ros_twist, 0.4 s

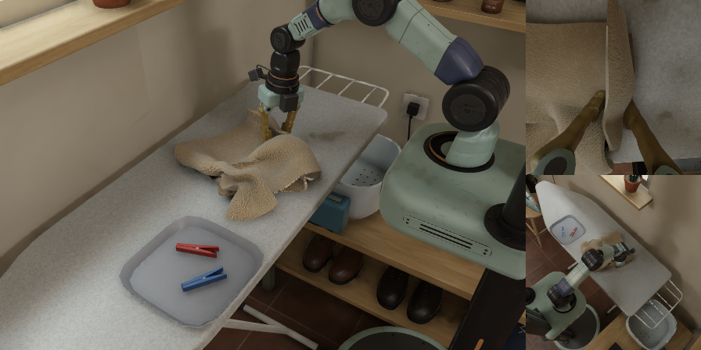R 428 2 898, 5 8 -100, -52 -85 -10, 23. Camera -10 736 1492, 42 -65 -64, -84 -54 0

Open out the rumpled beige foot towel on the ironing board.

twist: {linear: {x: 0.031, y: -0.141, z: 0.055}, angular: {x: -0.03, y: -0.03, z: 0.43}}
gripper: {position: 0.011}
